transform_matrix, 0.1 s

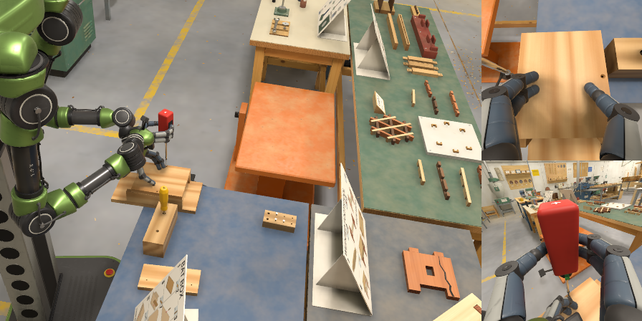R 401 176 1055, 67 73 -15, 73 -68 -1, 36, tips 0 -26 145, 12 26 146, -12 27 146. L 371 114 881, 61 -13 -78, -30 -95 -8, 70, tips 0 44 145, 12 -43 146, -12 -42 147. Base. Camera 454 -1262 2108, 13 76 -64, 99 -9 9
right matrix: 0.112 0.734 0.670 0.401 0.101 -0.679 0.727 0.176 0.989 -0.014 -0.150 1.055; gripper: 0.036; thumb: 0.000 -0.026 0.145; index: 0.012 0.026 0.146; middle: -0.012 0.027 0.146
left matrix: 0.731 -0.297 0.615 0.371 -0.280 -0.952 -0.127 0.114 0.622 -0.080 -0.779 0.881; gripper: 0.070; thumb: 0.000 0.044 0.145; index: 0.012 -0.043 0.146; middle: -0.012 -0.042 0.147
base: 0.000 0.000 0.000

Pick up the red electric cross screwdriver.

right matrix: 0.113 0.733 0.670 0.401 0.101 -0.680 0.727 0.176 0.988 -0.015 -0.151 1.050; gripper: 0.021; thumb: 0.000 0.006 0.131; index: 0.012 -0.002 0.135; middle: -0.012 -0.001 0.135
left matrix: 0.738 -0.299 0.605 0.371 -0.285 -0.951 -0.122 0.114 0.612 -0.082 -0.787 0.872; gripper: 0.075; thumb: 0.000 0.048 0.146; index: 0.012 -0.042 0.146; middle: -0.012 -0.045 0.148
